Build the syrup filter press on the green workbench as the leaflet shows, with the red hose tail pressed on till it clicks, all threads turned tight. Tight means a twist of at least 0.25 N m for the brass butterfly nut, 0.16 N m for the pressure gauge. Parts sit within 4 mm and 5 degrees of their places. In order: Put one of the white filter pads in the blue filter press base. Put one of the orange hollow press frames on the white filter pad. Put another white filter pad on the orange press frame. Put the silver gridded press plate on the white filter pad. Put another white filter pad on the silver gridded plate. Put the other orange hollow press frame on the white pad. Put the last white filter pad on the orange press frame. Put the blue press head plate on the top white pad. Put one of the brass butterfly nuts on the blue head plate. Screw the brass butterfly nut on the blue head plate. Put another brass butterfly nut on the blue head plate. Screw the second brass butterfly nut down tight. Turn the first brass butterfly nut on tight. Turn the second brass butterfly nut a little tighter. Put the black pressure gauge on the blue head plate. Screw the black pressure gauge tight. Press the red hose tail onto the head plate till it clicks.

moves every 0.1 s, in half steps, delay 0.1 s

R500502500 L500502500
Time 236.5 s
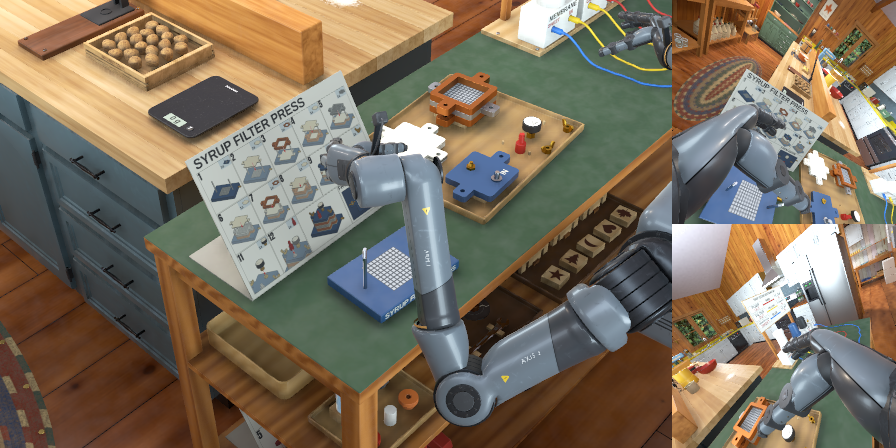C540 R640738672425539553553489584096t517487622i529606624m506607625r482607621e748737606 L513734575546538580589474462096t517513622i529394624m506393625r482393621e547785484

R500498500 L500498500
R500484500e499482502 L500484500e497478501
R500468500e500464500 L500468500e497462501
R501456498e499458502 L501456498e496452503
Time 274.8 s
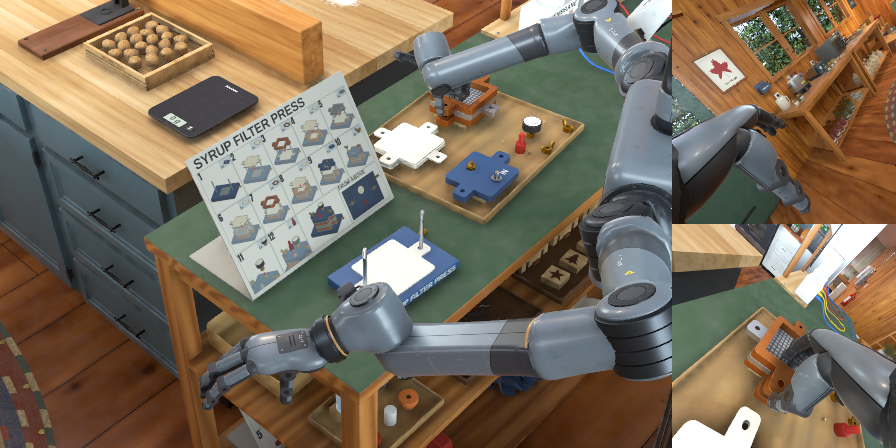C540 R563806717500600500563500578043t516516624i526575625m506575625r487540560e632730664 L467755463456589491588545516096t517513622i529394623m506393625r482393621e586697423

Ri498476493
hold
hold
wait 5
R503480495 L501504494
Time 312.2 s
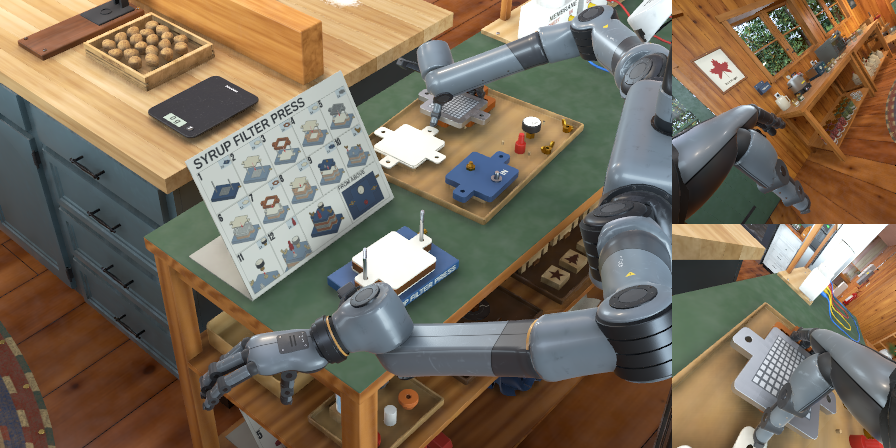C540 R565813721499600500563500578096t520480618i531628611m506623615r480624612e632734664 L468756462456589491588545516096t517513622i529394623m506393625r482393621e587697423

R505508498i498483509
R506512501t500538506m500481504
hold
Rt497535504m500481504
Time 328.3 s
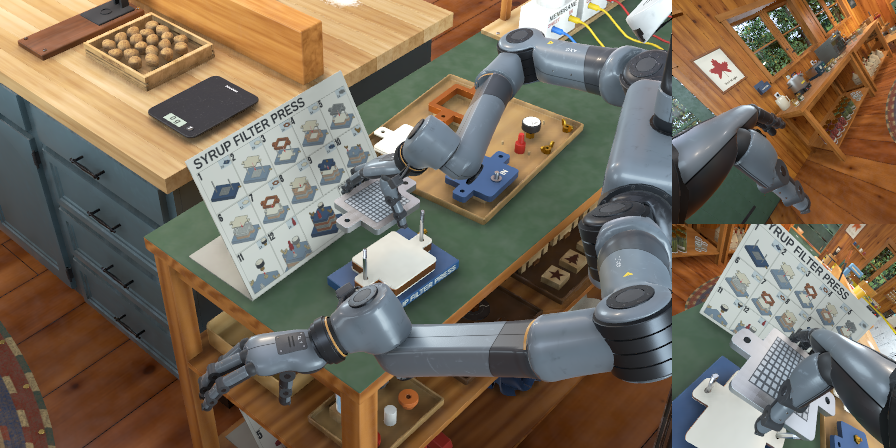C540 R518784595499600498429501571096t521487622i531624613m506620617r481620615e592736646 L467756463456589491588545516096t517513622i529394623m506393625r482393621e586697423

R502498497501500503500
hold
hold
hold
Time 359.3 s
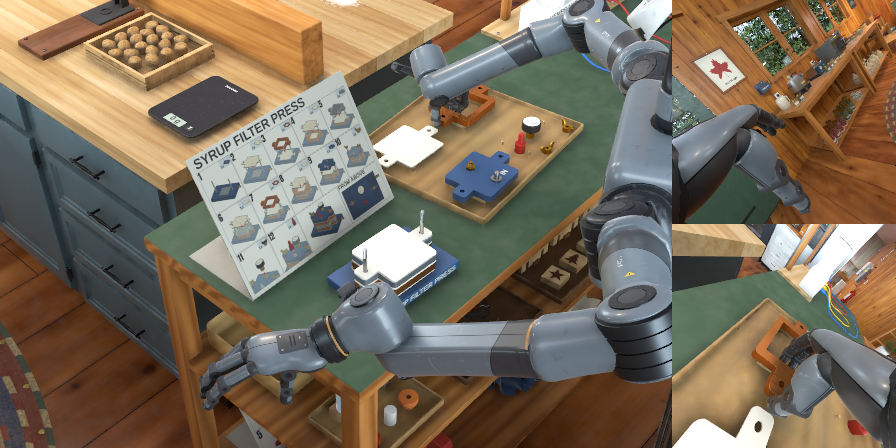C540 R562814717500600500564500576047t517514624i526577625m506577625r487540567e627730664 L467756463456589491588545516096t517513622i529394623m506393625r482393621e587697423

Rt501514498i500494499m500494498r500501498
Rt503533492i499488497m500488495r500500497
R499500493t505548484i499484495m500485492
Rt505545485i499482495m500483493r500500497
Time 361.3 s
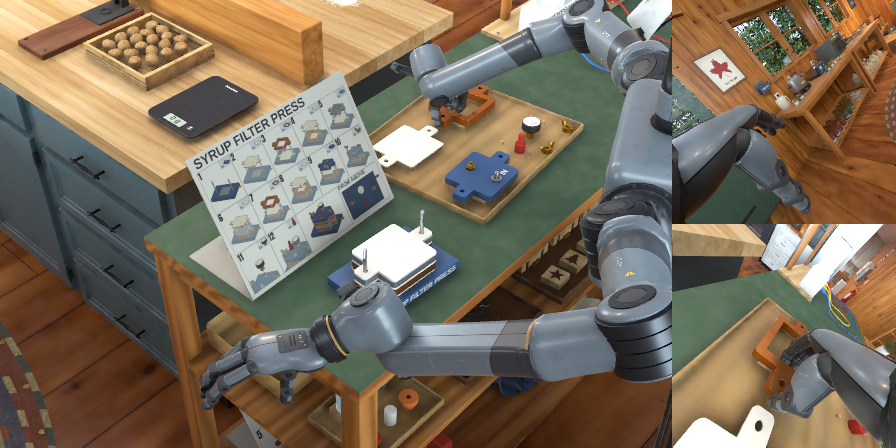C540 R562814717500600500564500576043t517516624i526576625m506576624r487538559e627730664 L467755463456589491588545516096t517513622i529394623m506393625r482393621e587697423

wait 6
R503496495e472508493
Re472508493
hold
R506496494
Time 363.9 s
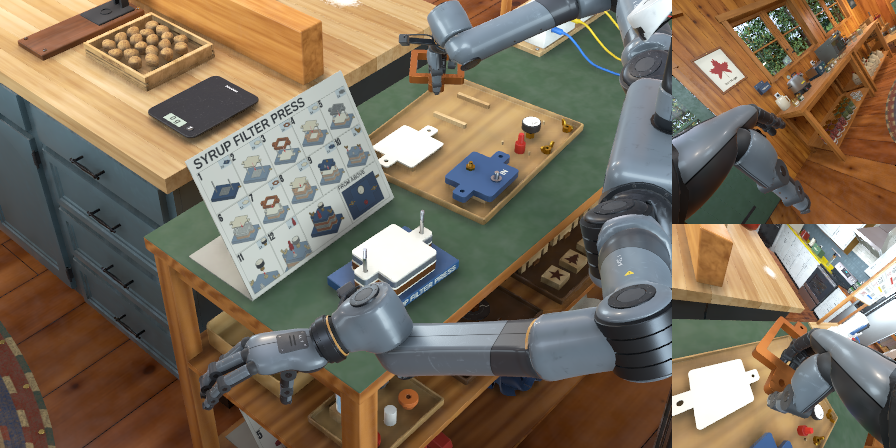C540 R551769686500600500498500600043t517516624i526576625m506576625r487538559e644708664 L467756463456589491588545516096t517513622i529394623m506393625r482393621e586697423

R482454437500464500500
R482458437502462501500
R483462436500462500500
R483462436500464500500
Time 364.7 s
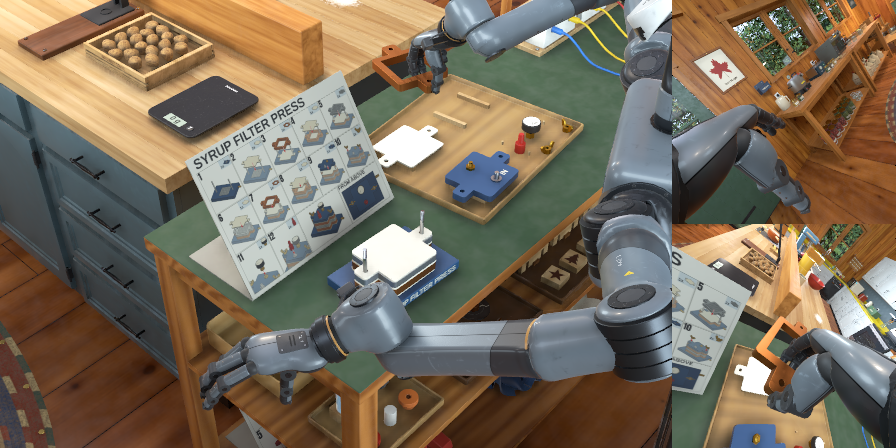C540 R544755661500600500446500584043t517516624i526576625m506576625r487538559e647704662 L467756463456589491588545516096t517513622i529394623m506393625r482393621e586697423

R482474433500462500500e497492498
R484476434499462502500
R484476434501462503500
R486480435501464503500 L501502494
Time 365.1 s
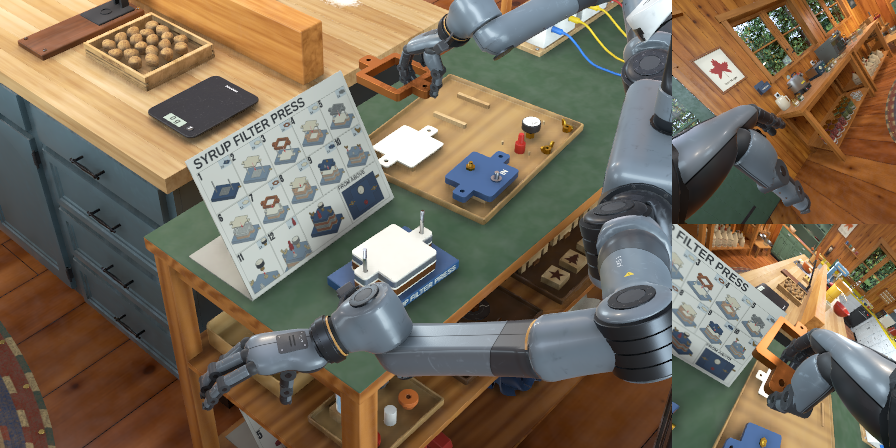C540 R540750646500600500422500562043t517516624i526576625m506576625r487538559e646702662 L467756463456589491588545516096t517513622i529394623m506393625r482393621e587697423

R486482435500464500500
R484484434502462501500
R485488432501462503500
R485490432499462502500
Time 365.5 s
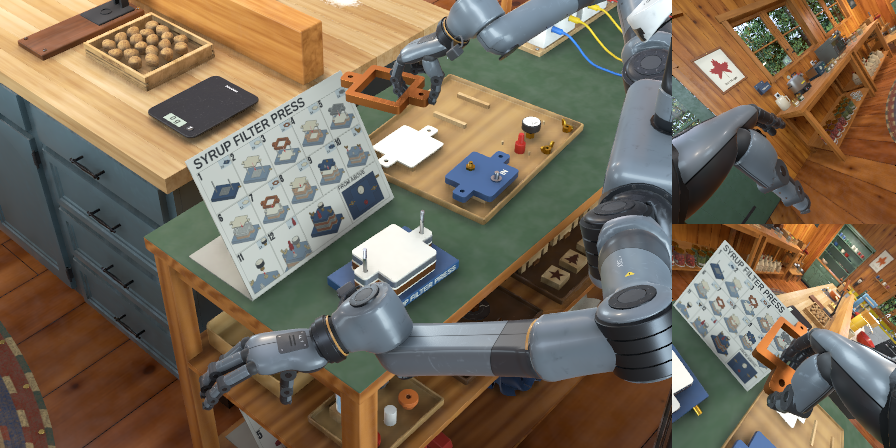C540 R537747634500600500409500541043t517516624i526576625m506576625r487538559e642702662 L467756463456589491588545516096t517513622i529394623m506393625r482393621e587697423

R486494435499462502500
R486496435501464503500
R484500434501464503500
R484502434499462502500e484502500
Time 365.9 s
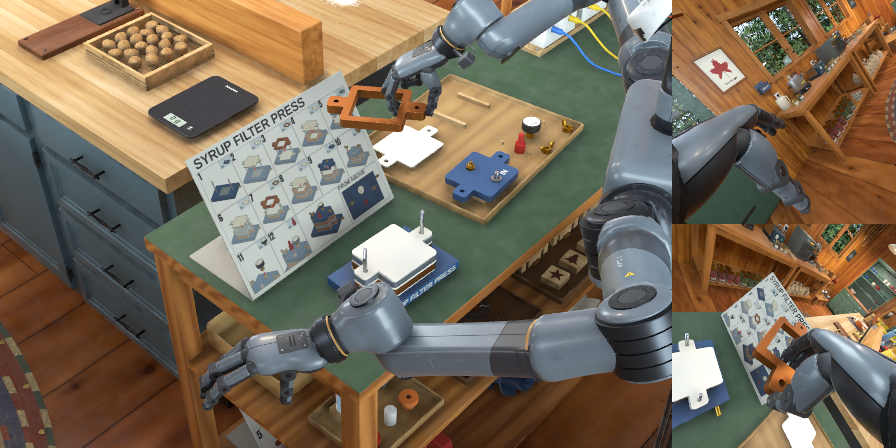C540 R533747619500600500400500509043t517516624i526576625m506576625r487538559e636704663 L467755463456589491588545516096t517513622i529394623m506393625r482393621e587697423

R486506435499462502500 L500504496
R486508435499464502500
R486516435499464502500
R482522433501462503500
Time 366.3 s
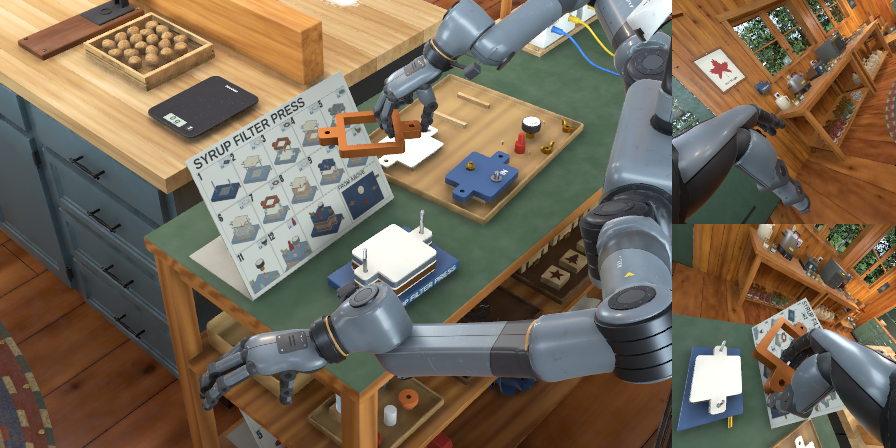C540 R530750606500600500402500480043t517516624i526576625m506576625r487538559e627706662 L467756463456589491588545516096t517513622i529394623m506393625r482393621e587697423

R484528434499462502500
R484532434499462502500
R484536434499462502500
R484540434499464502500
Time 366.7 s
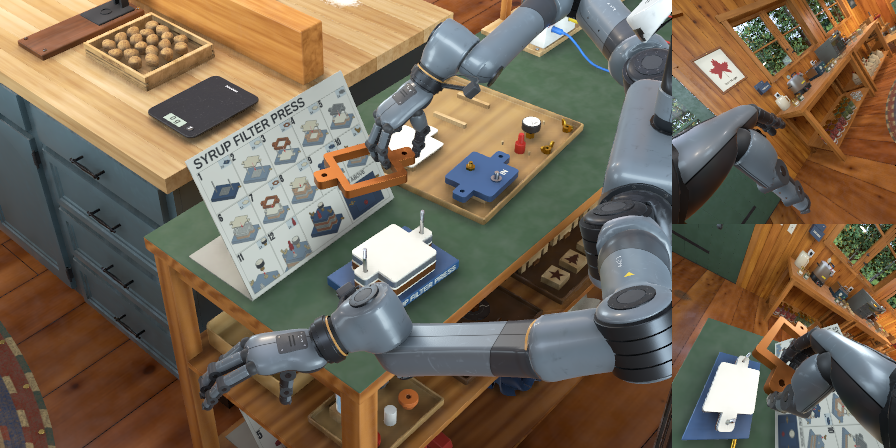C540 R526756594501600500410501456043t517516624i526576625m506576625r487538559e616711661 L467756463456589491588545516096t517513622i529394623m506393625r482393621e587697423

R484544434499464502500
R485550437499462502500e467526489
R485552437498462503500
R483552436498464503500
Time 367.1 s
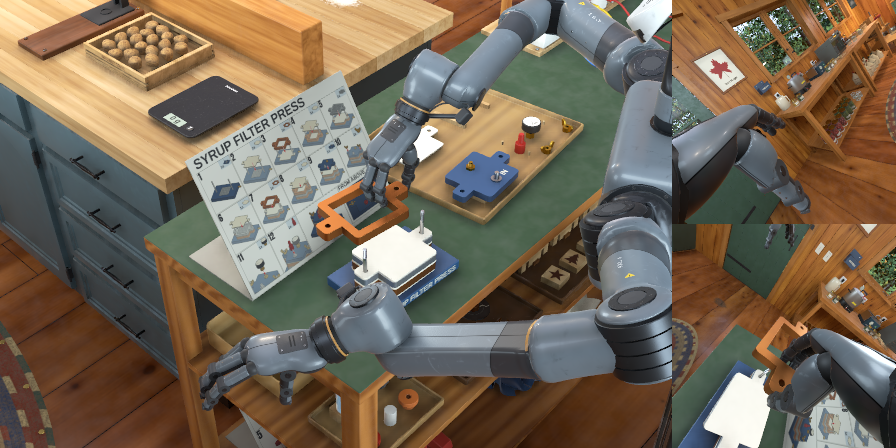C540 R522767580500600500427500432043t517516624i526576625m506576625r487538559e604717656 L467756463456589491588545516096t517513622i529394623m506393625r482393621e587698423

R484552438499466502500
R487548445499468502500
R490536456499476502500
R493522471499484502500
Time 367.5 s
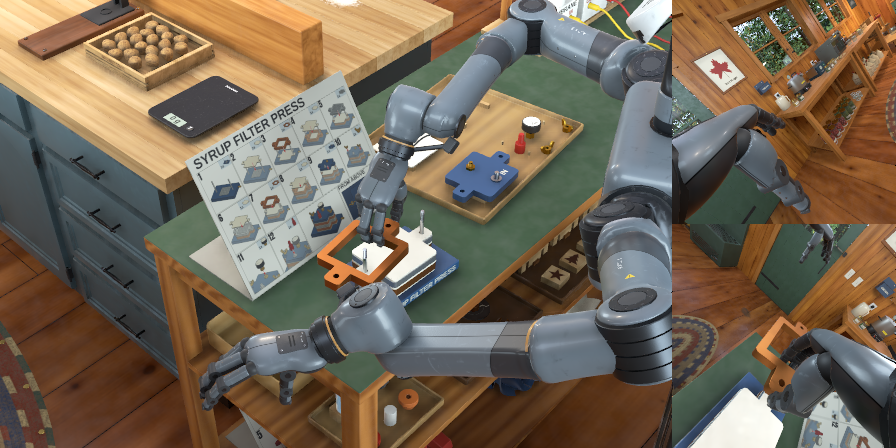C540 R518778569500600501446501416043t517516624i526576625m506576625r487538559e594724650 L467756463456589491588545516096t517513622i529394623m506393625r482393621e587698423

R500510484
hold
hold
R502498497497500501500
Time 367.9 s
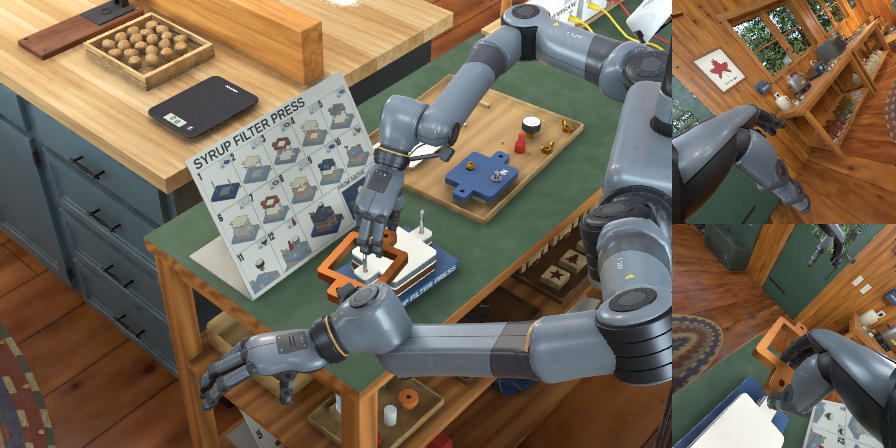C540 R518779568500600501447501415043t517516624i526576625m506576625r487538559e593724648 L467756463456589491588545516096t517513622i529394623m506393625r482393621e587698423

hold
hold
R503500495499500502500
hold
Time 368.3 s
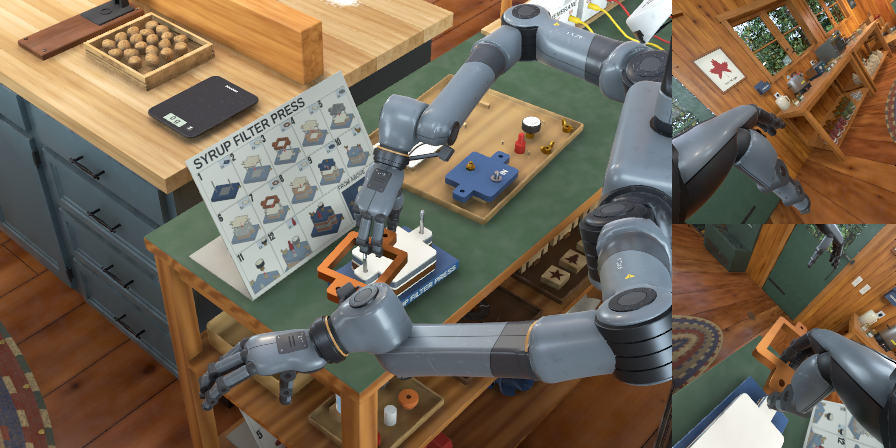C540 R518779568500600500447500415043t517516624i526576625m506576625r487538559e593725649 L467756463456589491588545516096t517513622i529394623m506393625r482393621e587698423

B500500495
B500500482
B500500463
L502502501 B500500447
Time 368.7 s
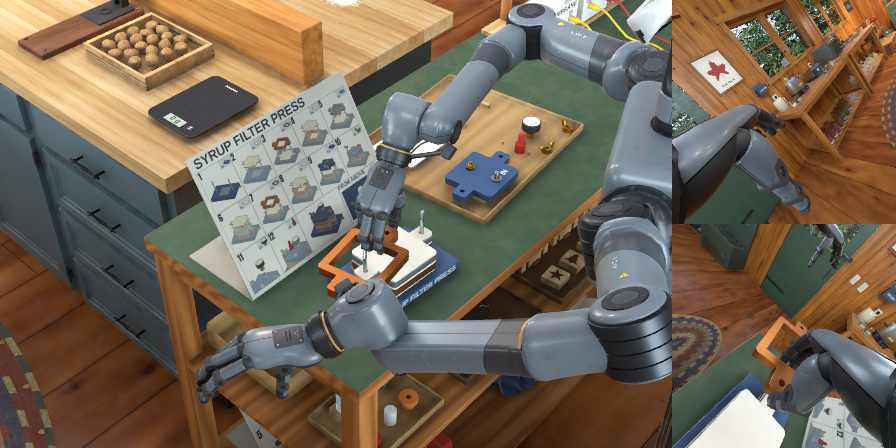C540 R520779573500600501443500418043t517516624i526576625m506576625r487538559e599725651 L464756471455589494589545512096t517513622i529394623m506393625r482393621e581698426

R503498502 L502500505 B500500440
B500500440
R504500497 B500500448
B500500462
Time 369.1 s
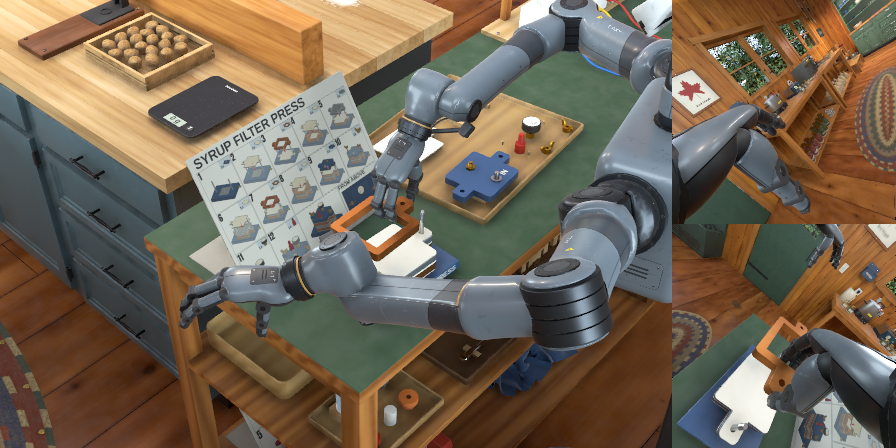C540 R529780596500600500429500429043t517516624i526576625m506576625r487538559e621725657 L456755506455589502589545495096t517513622i529394623m506393625r482393621e562698438

R500498488499500502500 L499504486 B500500481
hold
R499498490 L498506487
hold
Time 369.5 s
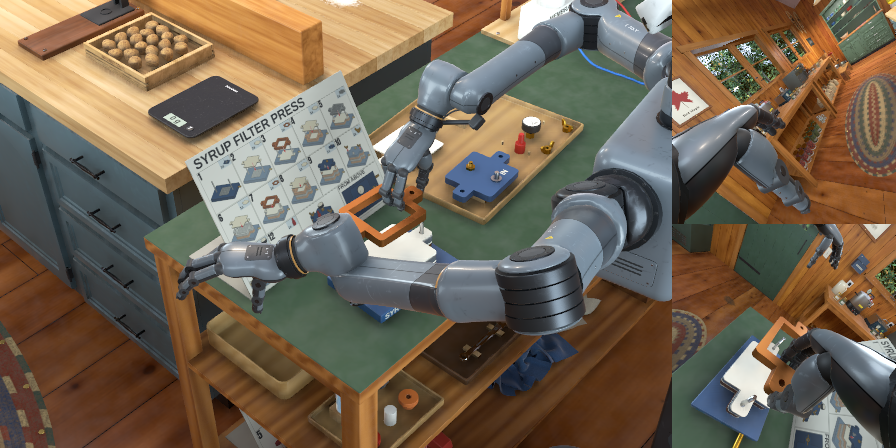C540 R531779598499600500427500432043t517516624i526576625m506576625r487538559e625725657 L454756510455589503589545493096t517513622i529394623m506393625r482393621e559698441

hold
hold
hold
hold
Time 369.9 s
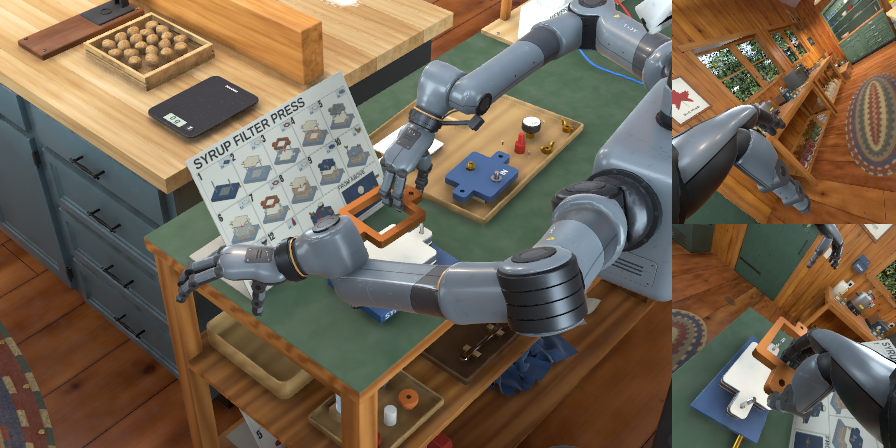C540 R531779598499600500427499432043t517516624i526576625m506576625r487538559e625725657 L455756510455589503589545493096t517513622i529394623m506393625r482393621e560698441

R503500495 L502504492500500500500
R511506497
R519512499499498502500
R527520501496498503500
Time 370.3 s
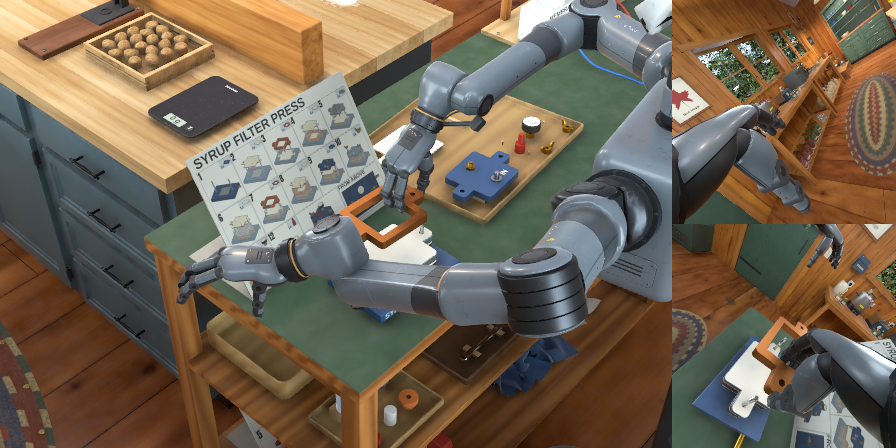C540 R534781599499600500428499431043t517516624i526576625m506576625r487538559e626725658 L455756510455589503589545493096t517513622i529394623m506393625r482393621e560698440

R530524500496498503500
R522522498
R507516495
R501510494
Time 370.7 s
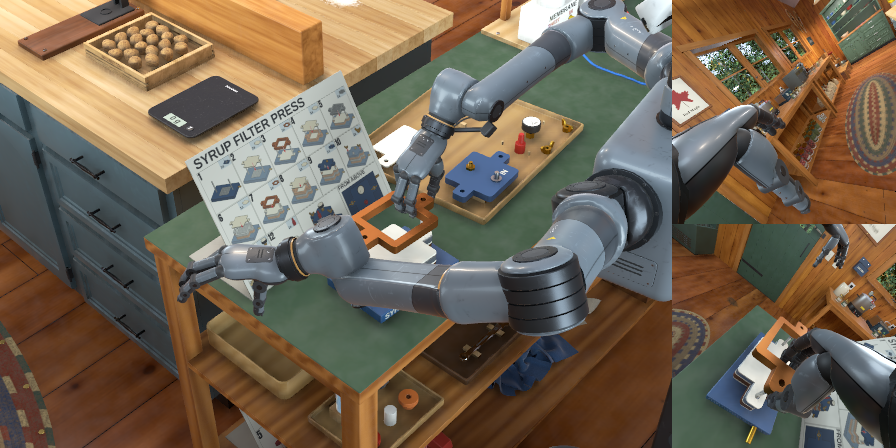C540 R537785600498600499428498431043t517516624i526576625m506576625r487538559e631728659 L455756510455589503589545493096t517513622i529394623m506393625r482393621e560698441

R501504494
hold
hold
hold
hold
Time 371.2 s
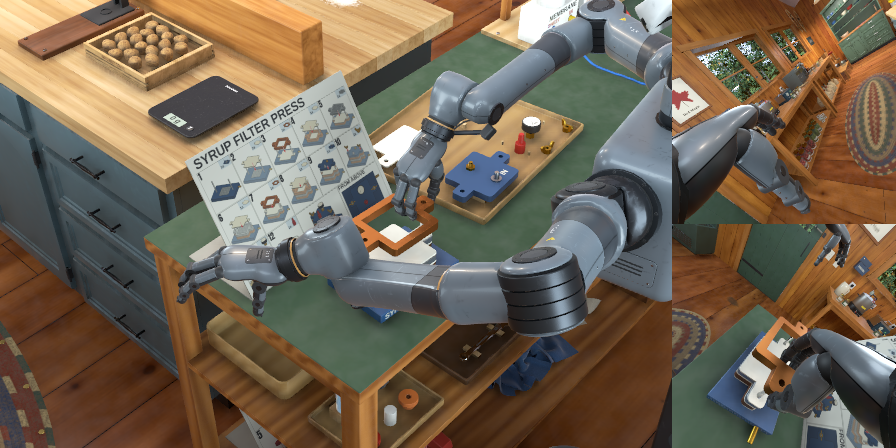C540 R538786600499600499428498431043t517516624i526576625m506576625r487538559e631728659 L455756510455589503589545493096t517513622i529394623m506393625r482393621e560698441

R499500493
R499502493
hold
hold
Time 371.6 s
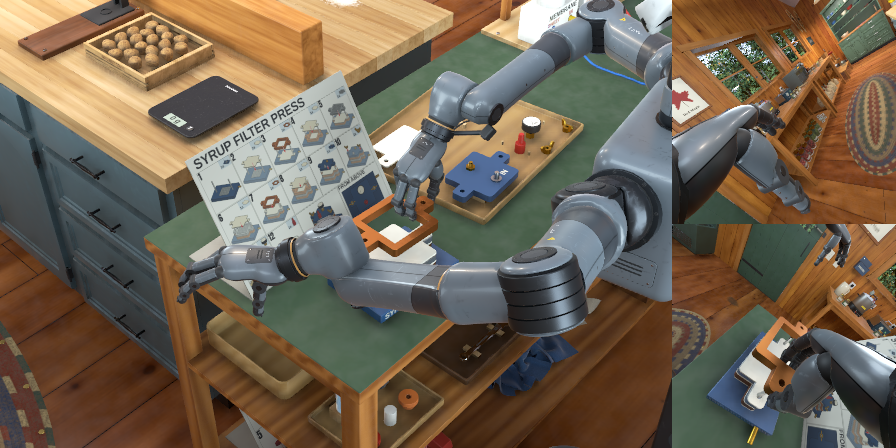C540 R537786600499600499428498431043t517516624i526576625m506576625r487538559e630728659 L455756510455589503589545493096t517513622i529394623m506393625r482393621e560698441

hold
R501500494
hold
R501504494
R501506494
R500508496
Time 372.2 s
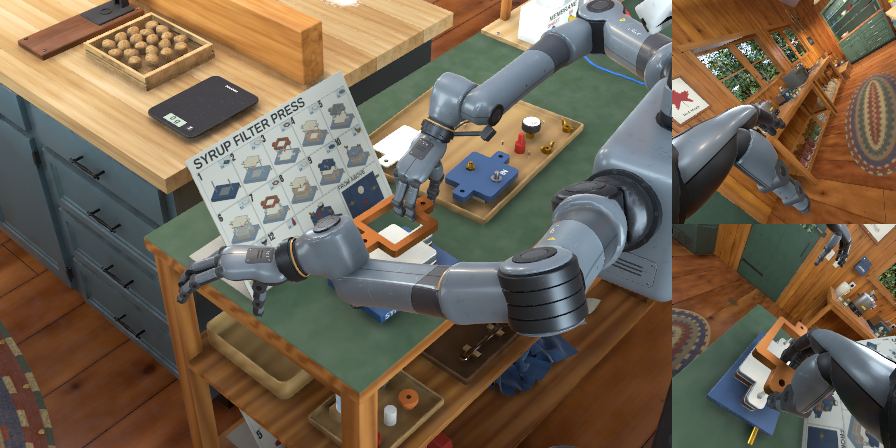C540 R537787599499600499428498431043t517516624i526576625m506576625r487538559e630729659 L455756510455589503589545493096t517513622i529394623m506393625r482393621e560698441

R500508496
R501508494
R501508494
R503506495
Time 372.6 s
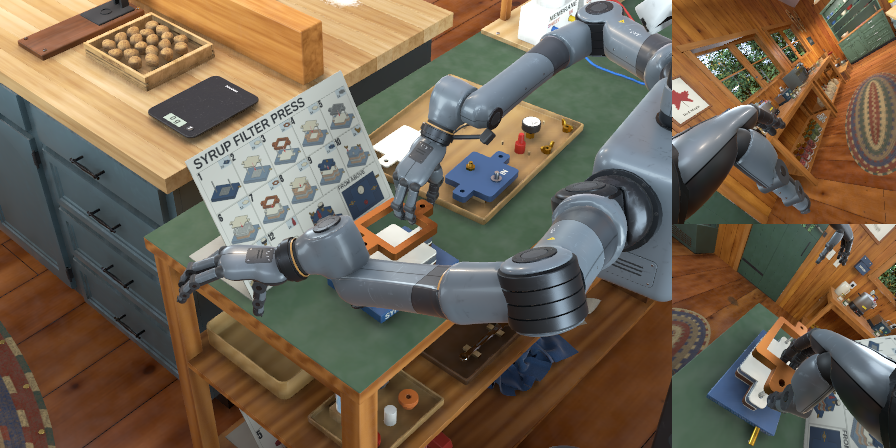C540 R537789599499600499428498431043t517516624i526576625m506576625r487538559e630730659 L455756510455589503589545493096t517513622i529394623m506393625r482393621e560698441

R502504497
hold
hold
hold
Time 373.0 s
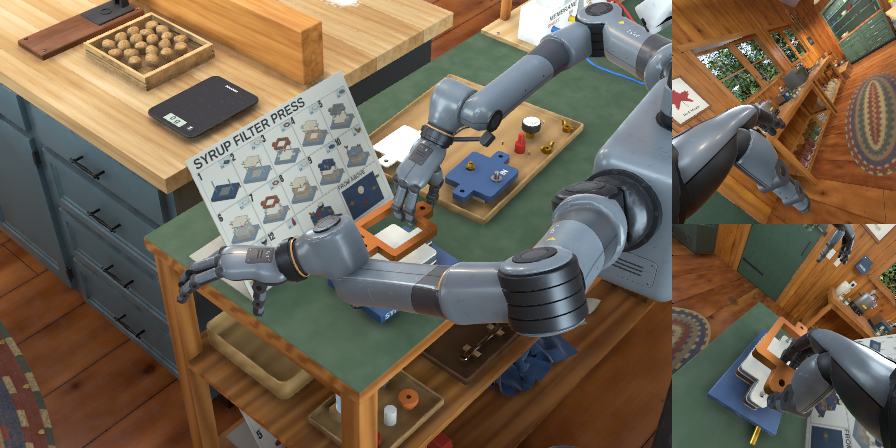C540 R537790600499600499428498431043t517516624i526576625m506576625r487538559e630730659 L455756510455589503589545493096t517513622i529394623m506393625r482393621e560698441

R501514494499498502500
R501530494
R503544495
R503546495
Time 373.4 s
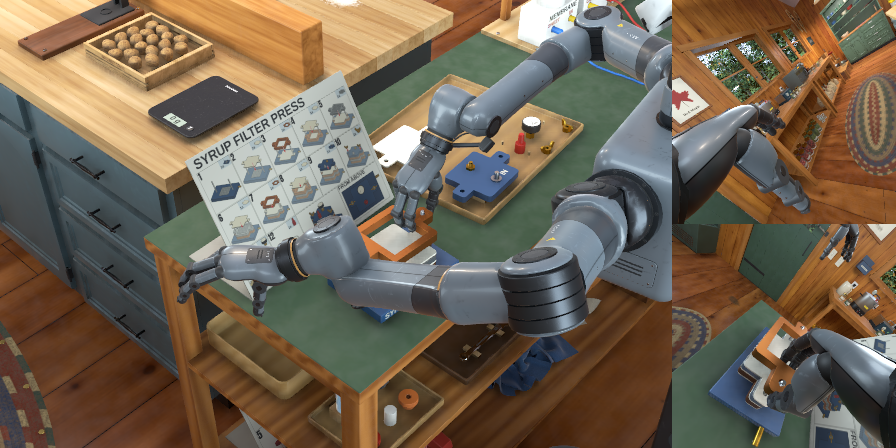C540 R537796600499600499428498430043t517516624i526576625m506576625r487538559e630733658 L455756510455589503589545493096t517513622i529394623m506393625r482393621e560698441

R503536495
R501520494
R501508494
hold
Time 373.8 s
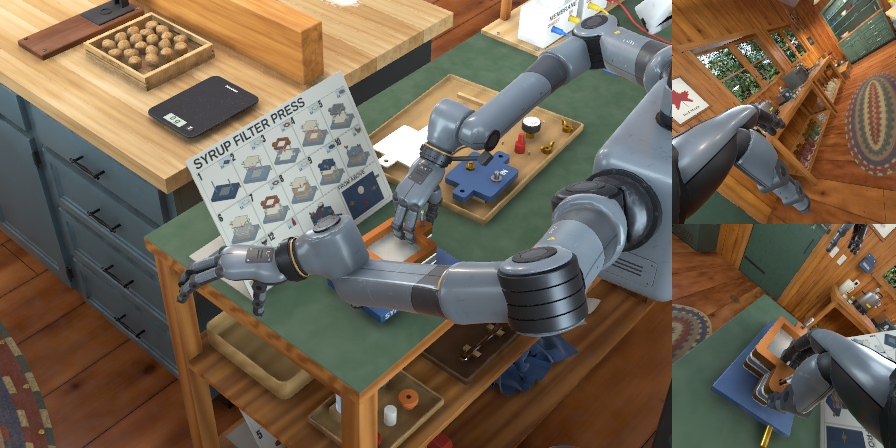C540 R537801600499600499428498430043t518516624i526576625m506576625r487538559e630736658 L455756510455589503589545493096t517513622i529394623m506393625r482393621e560698441

hold
R503502495500500500500t504534491i498482496m500483494
Rt501512498i499494499m500494498
Rt500499500i500501500m500501500
Rt500499500i500501500m500501500
Rt500499500i500502500m500502500
Rt500499500i500502500m500502500
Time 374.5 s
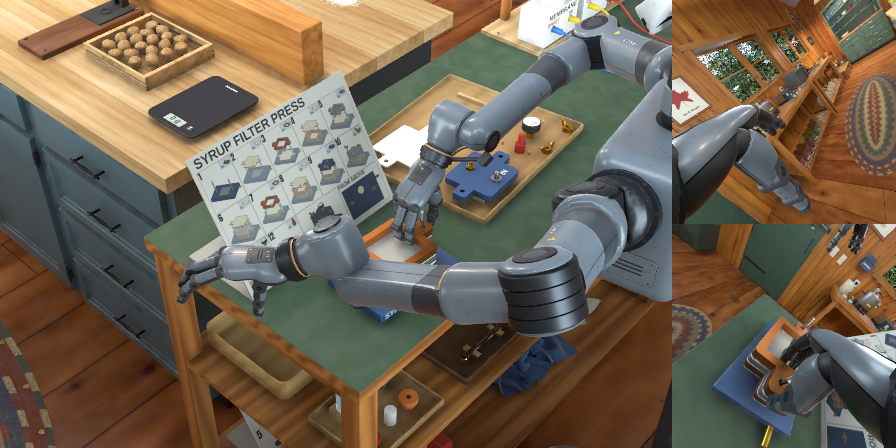C540 R537801599498600499428498430048t517513624i526578625m506578625r487538559e630736658 L455756510455589503589545493096t517513622i529394623m506393625r482393621e560698441

Rt500495500i501506500m500505500r500500501
Rt500491500i501509500m500509500r500501504
Rt500494500i501506500m500506500r500501505
R500502496t500498500i500502500
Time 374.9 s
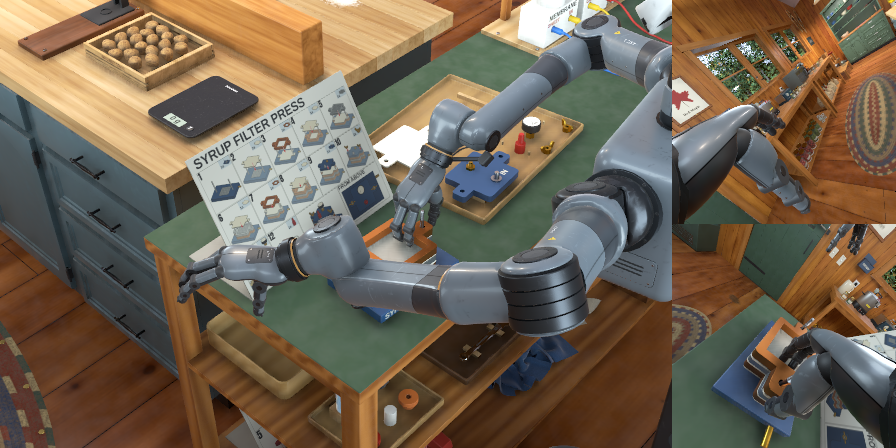C540 R537801599498600498428498430063t517506624i527586625m506585625r487539563e630736658 L455756510455589503589545493096t517513622i529394623m506393625r482393621e560698441

R500500496t499502500i500499500r500501504e510488506
R500484496
R500464496r500501502
R501442494t500501500
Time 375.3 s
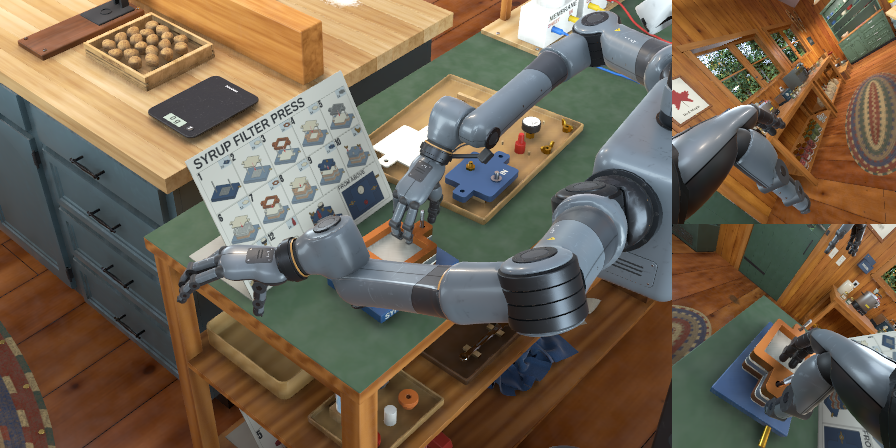C540 R537797600498600498428498430061t517508624i527585625m506585625r487540566e630733658 L455756510455589503589545493096t517513622i529394623m506393625r482393621e560698441

R502426497
R505424507502506505500
R506434522501512510500
R510464540503518515500
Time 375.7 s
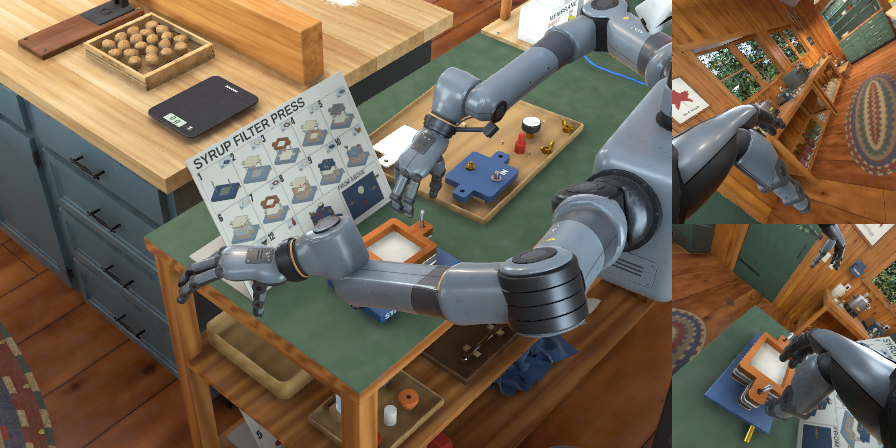C540 R538779604492600499424494435060t517508624i527585625m506585625r487540567e635726661 L455756510455589503589545493096t517513622i529394623m506393625r482393621e560698441

R511494554504522523500
R513510560504524525500
R513512560504526525500
R514514561503528524500
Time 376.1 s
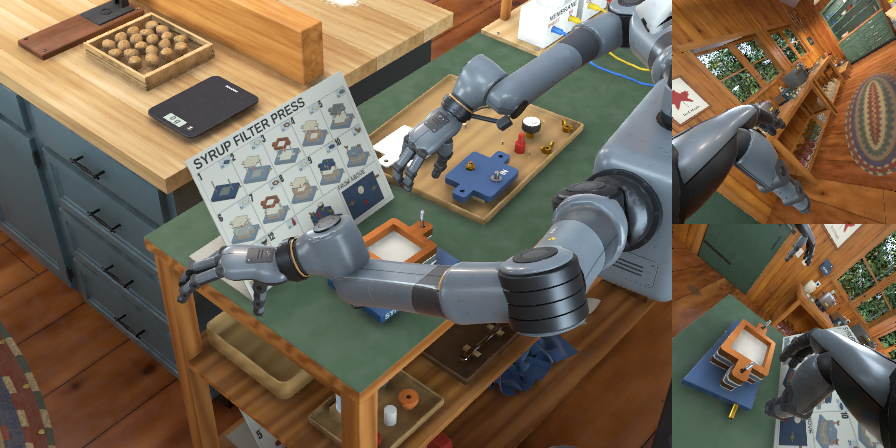C540 R540780618473596505416479450060t517508624i527585625m506585625r487540567e650729663 L455756510455589503589545493096t517513622i529394623m506393625r482393621e560698441

R513516562504528523500
R513518567504528523500
R514522570504528521500
R514524574502530517500
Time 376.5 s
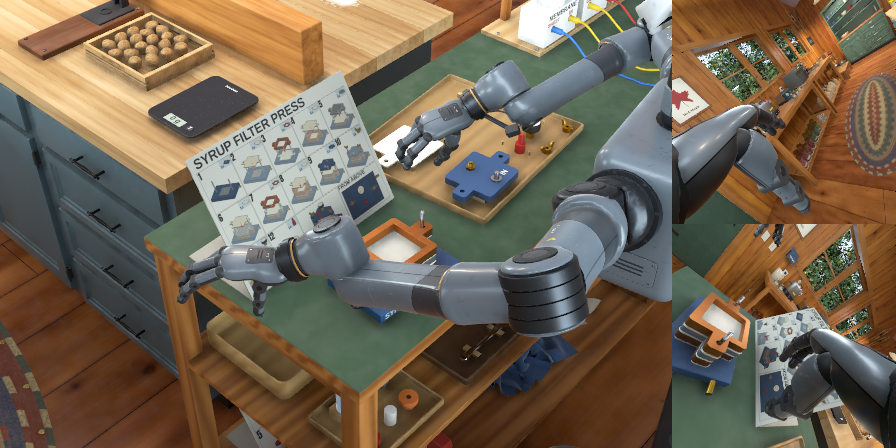C540 R542782633461591513412467467060t517508624i527585625m506585625r487540567e665738661 L455756510455589503589545493096t517513622i529394623m506393625r482393621e560698441

R514526578501534514500 L499504497
R513530583499534511500
R512532586496534507500
R511532588494536503500
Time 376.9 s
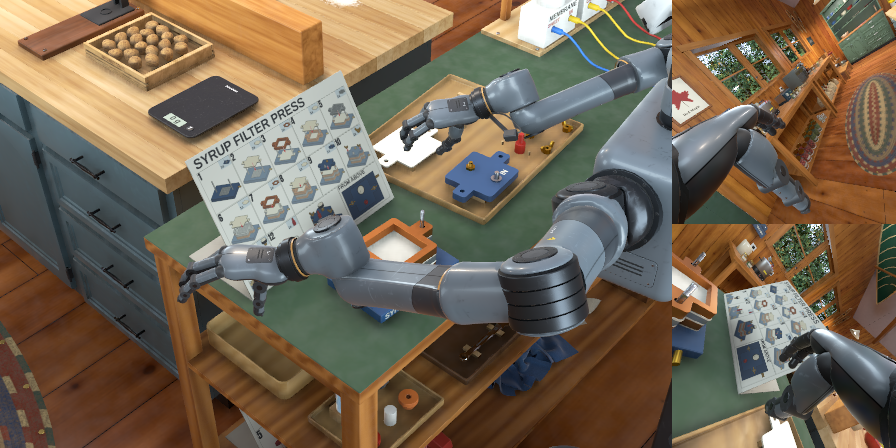C540 R544788655458588522409459494060t517508624i527585625m506585625r487540567e674748657 L455756510455589503589545493096t517513622i529394623m506393625r482393621e560698441

R511532588491536500500e508514493
R510532585490534494500
R510530581487532490500
R508530576485532490500
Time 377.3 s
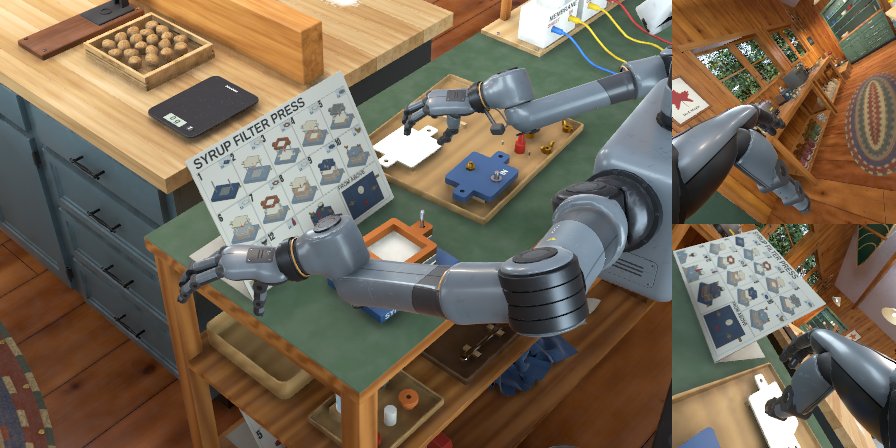C540 R547795675469592522409464521060t517508624i527585625m506585625r487540567e674750656 L455756510455589503589545493096t517513622i529394623m506393625r482393621e560698441

R508528573484530487500
R508526568482528483500
R507526566482526483500
R505526565482526483500
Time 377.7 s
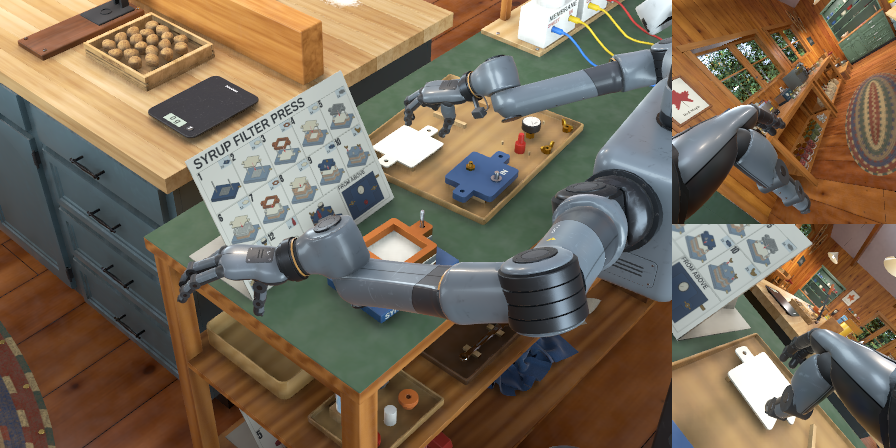C540 R548800689482597515412477542060t517508624i527585625m506585625r487540567e668748658 L455756510455589503589545493096t517513622i529394623m506393625r482393621e560698441

R506526563482526483500
R506524558484524484500
R507522550484520484500
R505514537489516487500
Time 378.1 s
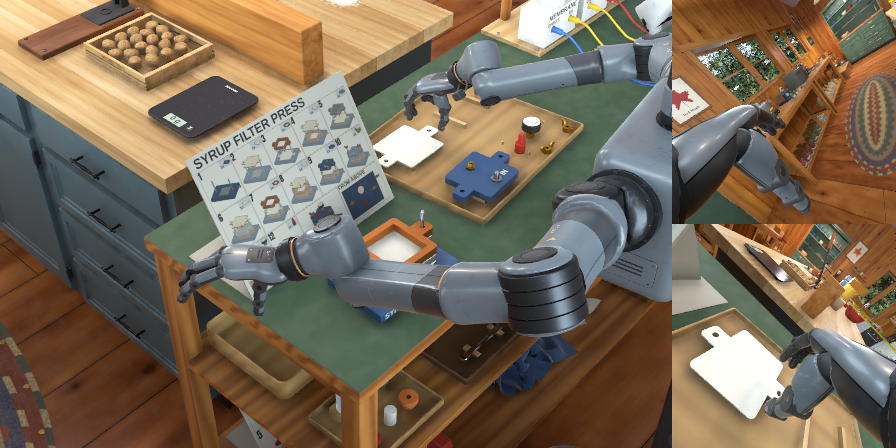C540 R550806703496600503420495559060t517508624i527585625m506585625r487540567e659746660 L455756510455589503589545493096t517513622i529394623m506393625r482393621e560698441

R503508520493510492500
R503504506497506496500
hold
R503500495
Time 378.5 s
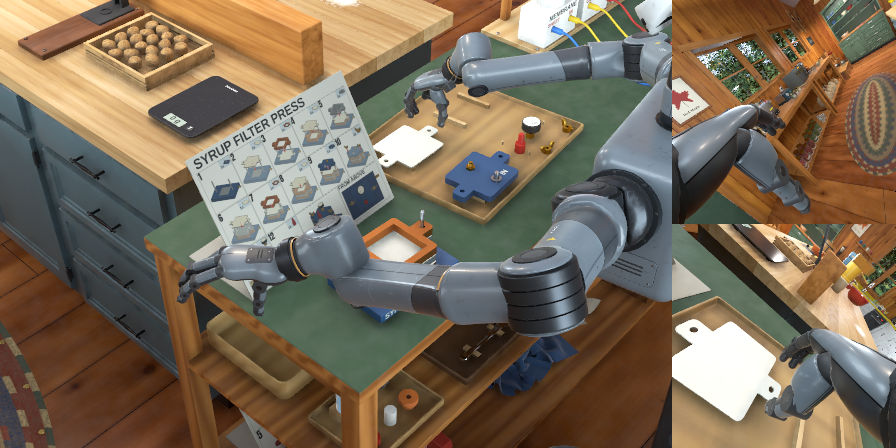C540 R550807706500600500423500563060t517508624i527585625m506585625r487540567e656746660 L455756510455589503589545493096t517513622i529394623m506393625r482393621e560698441

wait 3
R500500496
hold
hold
R505510496500502500500t500503500i500498500m500497500
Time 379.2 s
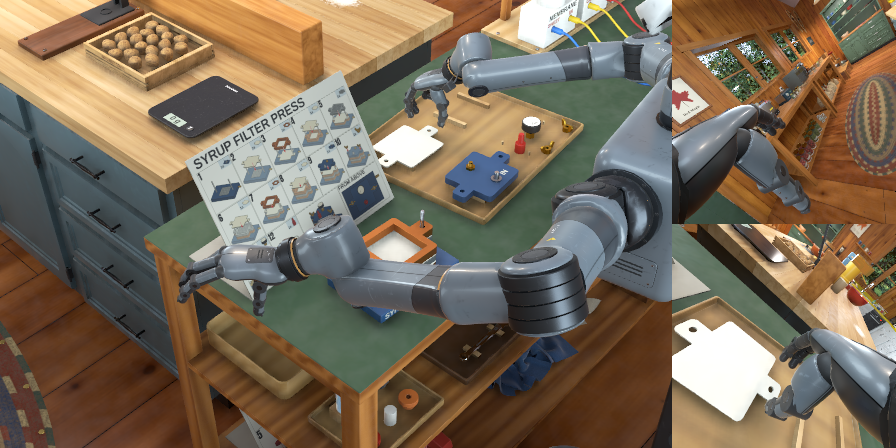C540 R550807706500600500423500563060t517508624i527585625m506585625r487540567e656746660 L455756510455589503589545493096t517513622i529394623m506393625r482393621e560698441

R506520497500506500500t500505500i500495500m500495500
R508530498500506500500m500495500
R508536498500506500500t500501500i500499500m500499500
R505532496t501510499i500495500m500495499r500500499e481510497
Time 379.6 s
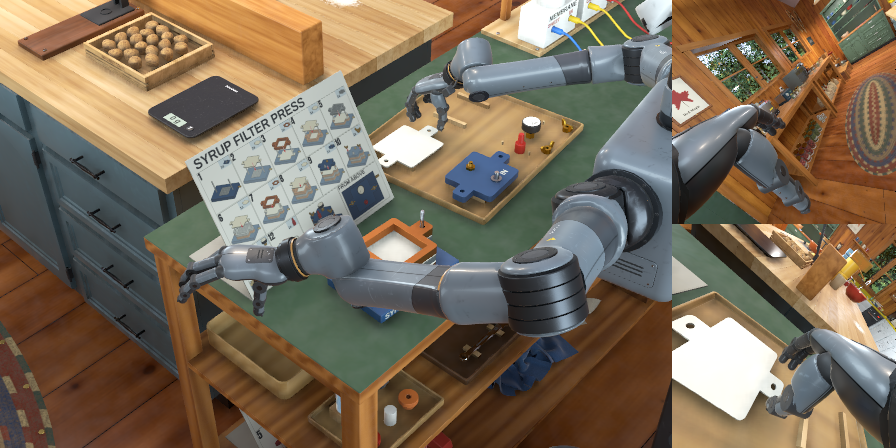C540 R551812707500600500425500566052t517512624i527581625m506581625r487540567e656749659 L455756510455589503589545493096t517513622i529394623m506393625r482393621e560698441

R502522492t500501500i500498500m500498500r500501500e480506498
R501508494t500507499i500496499m500495499r500500499
R500504491t500497500i500501500m500501500r500500501
R499500493t500498500i500501500
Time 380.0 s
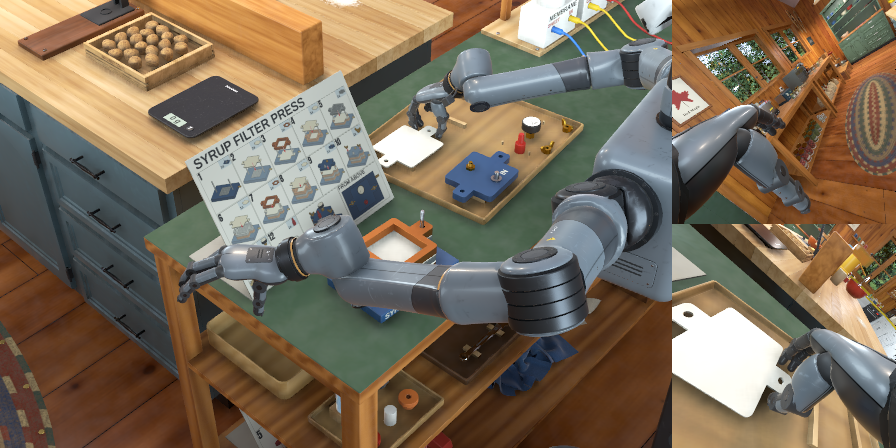C540 R551816706500600500426500567043t517518623i526578624m506577624r487540566e655750659 L455756510455589503589545493096t517513622i529394623m506393625r482393621e560698441

hold
hold
hold
Rt500506500i499495500m500495500
Rt500511500i499489500m500489500
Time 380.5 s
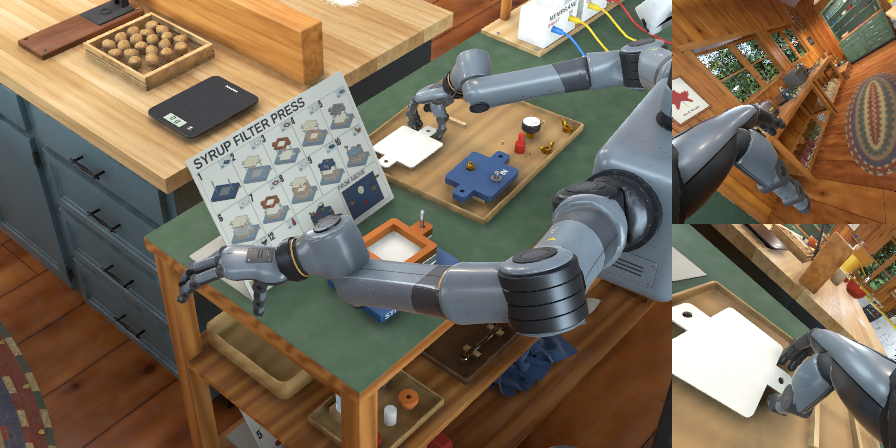C540 R551816706500600500426500567046t517516623i526578625m506578624r487540567e655750658 L455756510455589503589545493096t517513622i529394623m506393625r482393621e560698441

Rt500512500i499488500m500488500
Rt500510500i499488500m500488500
Rt500499500i500498500m500500499
Rt501509498i500497499m500498499r500500498
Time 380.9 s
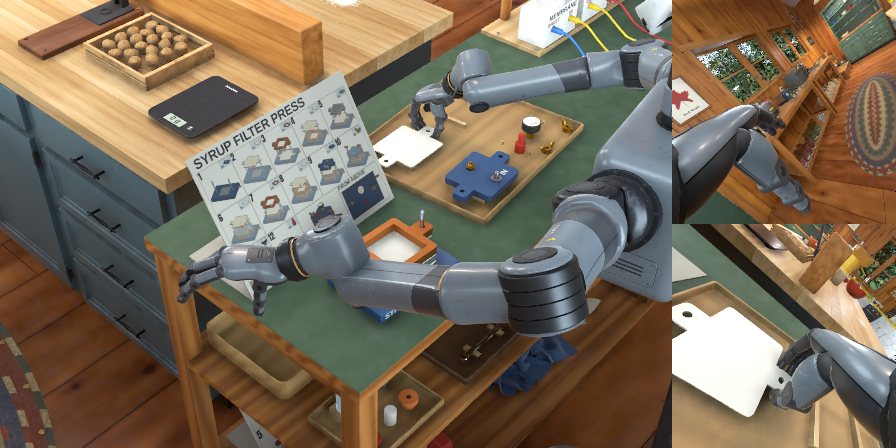C540 R551816706500600500426500567030t517521624i525568625m506569625r487540567e655750659 L455756510455589503589545493096t517513622i529394623m506393625r482393621e560698441

Rt502519495i500493498m500494497r500500497
Rt502525492i499489496m500490496
Rt502523493r500500497
Rt502524493i499486496m500487496r500500497
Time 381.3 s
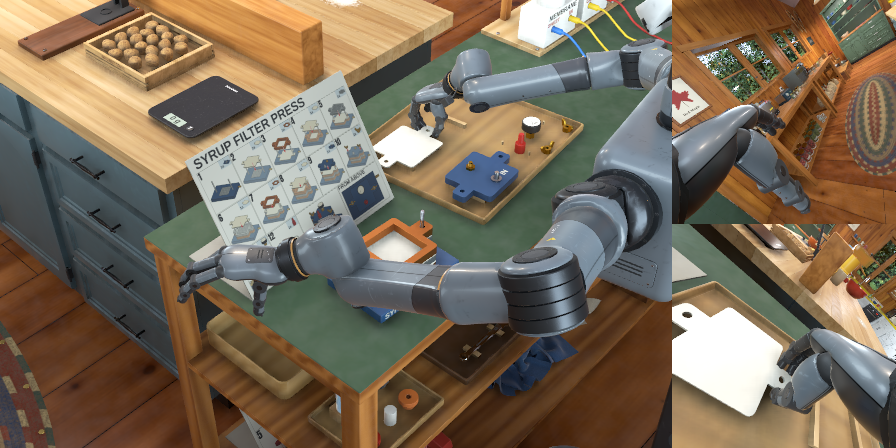C540 R551816706500600500426500567028t517525623i526569624m506570624r487540564e655750659 L455756510455589503589545493096t517513622i529394623m506393625r482393621e560698441

Rr500500497
Rt503524493r500500497
Rr500500497
Rr500497498
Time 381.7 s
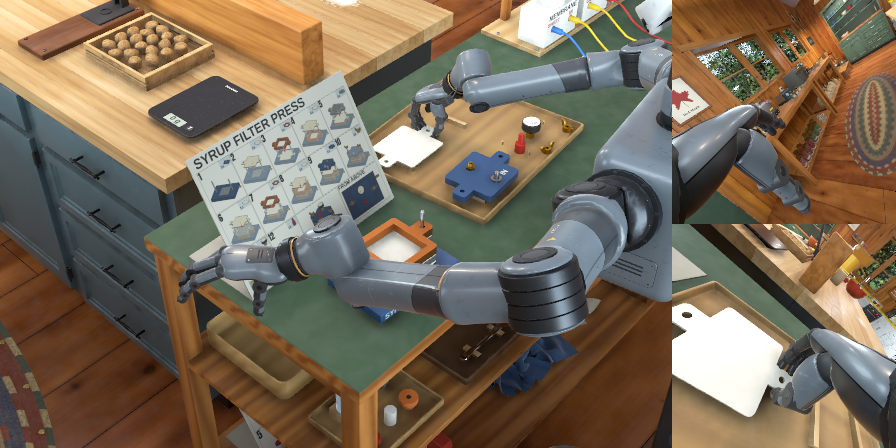C540 R551816706500600500426500567028t516524623i525569624m506569624r487540560e655750658 L455756510455589503589545493096t517513622i529394623m506393625r482393621e560698441

hold
Rr500498500
hold
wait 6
R501482494
